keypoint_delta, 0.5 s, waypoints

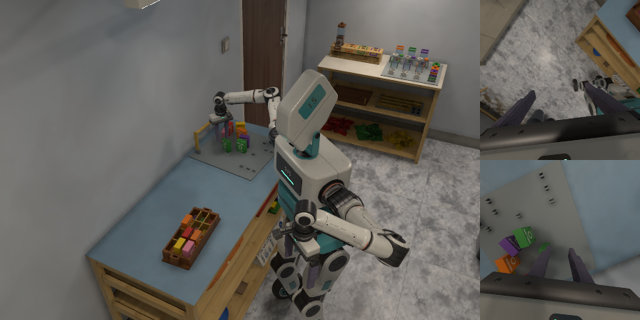R -134 1338 1945, 0 100 -1, -89 0 -45, 44. L 168 1105 841, 0 100 0, -41 0 91, 128. Base. Camera 1481, -1 61 79, 100 2 0

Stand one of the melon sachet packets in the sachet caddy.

R520523564497500507501501499 L500500500500500500500500500 B500500500
